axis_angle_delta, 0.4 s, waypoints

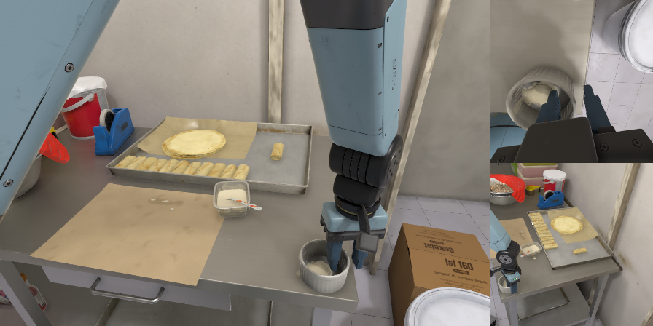R 164 -556 36, 0 0 -100, -52 -85 0, 36. Camera -57 -202 471, 73 -47 -50, -56 -83 -4

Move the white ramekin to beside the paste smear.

position: 0.0 0.0 6.8
